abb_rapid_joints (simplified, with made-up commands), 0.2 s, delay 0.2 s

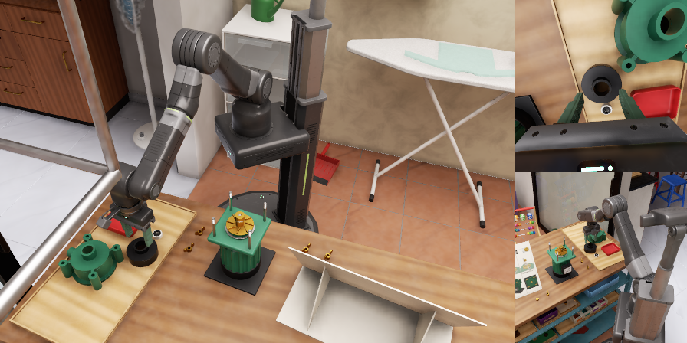R joints -43 57 63 0 60 3, 556 382 93, 0 0 -100, 65 -76 -1, 60. Torso joints 483. Base. Camera 552 1203 1037, -29 -68 -67, -92 38 2
MoveAbsJ [-43.4,57.0,62.8,0.4,60.2,2.9], v10, fine, tool0;
g_MoveTo 59.9;
Set_torso [483.1];
Set_base [0.0,0.0,0.0];

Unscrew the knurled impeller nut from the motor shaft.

MoveAbsJ [-44.0,50.0,60.0,0.3,69.9,18.9], v300, fine, tool0;
g_MoveTo 44.2;
Set_base [0.0,-0.1,0.0];
